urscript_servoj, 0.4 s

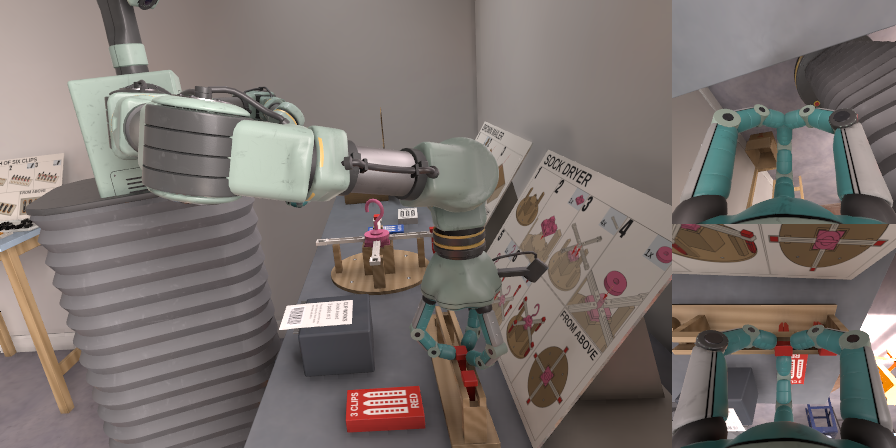R joints 81 81 -97 89 -117 88 -57, 398 -568 72, 0 0 -100, -77 -63 0, 18, tips 0 -18 132, 15 8 132, -15 9 132. L joints 87 46 -100 136 -131 100 -39, 347 179 108, 0 0 -100, -16 -99 0, 0, tips 0 8 133, 7 -3 133, -7 -3 133. Torso joints 380. Base. Camera 138 -1005 431, 24 92 -31, 95 -29 -12
servoj([1.4141, 1.4138, -1.6924, 1.5451, -2.0390, 1.5321, -0.9992]) # right
rq_move(222) # right
set_thumb([0.000, -0.018, 0.132]) # right
set_index([0.015, 0.008, 0.132]) # right
set_middle([-0.015, 0.009, 0.132]) # right
servoj([1.5153, 0.7957, -1.7384, 2.3654, -2.2890, 1.7444, -0.6834]) # left
rq_move(255) # left
set_thumb([0.000, 0.008, 0.133]) # left
set_index([0.007, -0.003, 0.133]) # left
set_middle([-0.007, -0.003, 0.133]) # left
set_torso([0.380])
set_base([0.000, 0.000, 0.0000])

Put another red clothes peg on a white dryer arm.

servoj([1.5345, 1.4426, -1.6425, 1.5825, -2.1197, 1.7536, -1.0871]) # right
rq_move(249) # right
set_thumb([0.000, -0.016, 0.131]) # right
set_index([0.011, 0.007, 0.130]) # right
set_middle([-0.011, 0.007, 0.130]) # right
rq_move(254) # left
set_thumb([0.000, 0.005, 0.131]) # left
set_index([0.002, -0.001, 0.130]) # left
set_middle([-0.002, -0.002, 0.131]) # left
set_base([0.000, 0.000, 0.0001])
